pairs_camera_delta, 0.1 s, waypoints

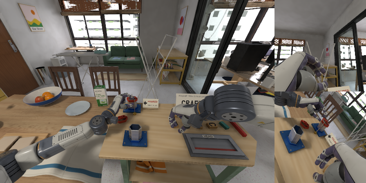R 166 149 420, 0 85 53, -48 -47 74, 16, tips 15 31 125, 24 63 126, 7 62 126, -10 40 66, -21 39 59. L -34 58 607, 75 3 66, 11 98 -17, 19, tips 15 -30 125, 24 -63 125, 6 -64 125, -10 -40 66, -22 -39 60. Camera 1370, 0 -85 -53

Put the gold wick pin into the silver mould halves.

R: position x=+0 y=+0 z=+0 rotation rx=+0.3 ry=+0.4 rz=+0.4 grip=-1 thumb thumb_x=+0 thumb_y=+0 thumb_z=+0 index index_x=+1 index_y=+0 index_z=+0 middle middle_x=+0 middle_y=+0 middle_z=+0 ring ring_x=+0 ring_y=+0 ring_z=+0 little little_x=+0 little_y=+0 little_z=+0 | L: position x=-1 y=-8 z=+7 rotation rx=-6.2 ry=+1.9 rz=-11.4 grip=+1 thumb thumb_x=+0 thumb_y=+0 thumb_z=+0 index index_x=+0 index_y=+0 index_z=+0 middle middle_x=+1 middle_y=-1 middle_z=+0 ring ring_x=+0 ring_y=+0 ring_z=+0 little little_x=+0 little_y=+0 little_z=+0
